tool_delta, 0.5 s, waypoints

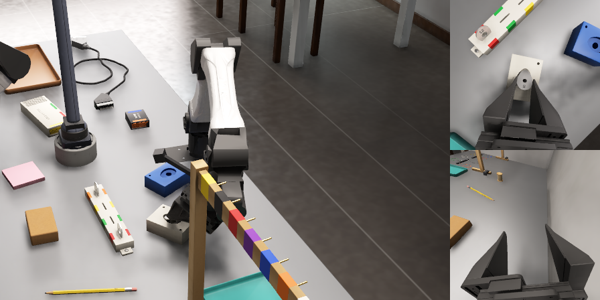R -539 910 1166, 49 38 -78, -71 -34 -61, 75. L -65 978 1257, -39 90 20, 48 1 87, 29. Camera 1031, 2 55 84, 100 -4 0

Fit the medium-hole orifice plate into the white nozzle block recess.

L497500505500500500499
